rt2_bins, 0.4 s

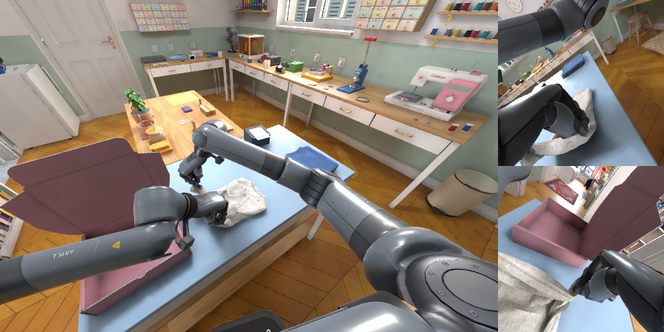R 576 70 104, 1 -4 -100, -6 100 -4, 0, tips 10 48 122, 23 43 122, 6 46 63, -14 43 56. L 407 2 107, 3 -8 -100, -51 86 -8, 0, tips 15 -39 124, 24 -49 124, 6 -52 125, -13 -48 121. Base. Head -14 43. Camera 131 -20 579, 71 -18 -68, -25 -97 0

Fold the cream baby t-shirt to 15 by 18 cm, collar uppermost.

0 138 95 144 130 129 124 255 128 128 128 128 128 128 128 128 128 128 128 128 141 96 145 126 127 132 255 128 128 128 128 128 128 128 128 128 128 128 128 128 128 128 128 128
